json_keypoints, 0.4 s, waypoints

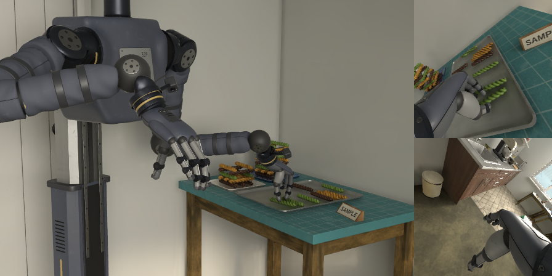R 490 -307 283, 0 0 -100, 100 0 0, 96, tips 15 -12 123, 21 106 124, 4 106 125, -13 107 122, -28 104 102. L 285 528 32, 0 0 -100, -24 -97 0, 10, tips 15 -29 124, 15 -65 126, 6 -44 74, -10 -40 66, -21 -39 60. Base. Camera 1151 -1181 541, -56 81 -16, 82 57 0
{"right": {"points": [490.0, -307.2, 403.4, 432.0, -307.2, 283.4, 548.0, -307.2, 283.3], "thumb": [14.9, -12.0, 123.1], "index": [21.1, 105.6, 124.2], "middle": [3.9, 106.3, 125.3], "ring": [-12.6, 106.7, 121.6], "little": [-28.2, 104.4, 102.2]}, "left": {"points": [285.7, 528.1, 152.2, 281.9, 513.1, 32.3, 289.0, 542.4, 32.2], "thumb": [15.3, -29.3, 124.2], "index": [15.4, -64.7, 125.5], "middle": [6.4, -44.0, 73.7], "ring": [-9.8, -40.2, 65.9], "little": [-21.0, -39.3, 59.8]}, "base": [0.0, 0.0, 0.000]}

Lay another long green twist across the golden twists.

{"right": {"points": [489.9, -307.2, 403.4, 431.9, -307.2, 283.4, 547.9, -307.2, 283.4]}, "left": {"points": [286.0, 528.5, 137.5, 283.3, 517.1, 17.6, 288.5, 539.4, 17.5], "thumb": [14.4, -34.0, 124.2], "index": [15.4, -59.7, 125.5], "middle": [6.4, -44.1, 73.9], "ring": [-9.8, -40.1, 65.3], "little": [-21.6, -39.4, 59.5]}, "base": [0.0, 0.0, -0.001]}
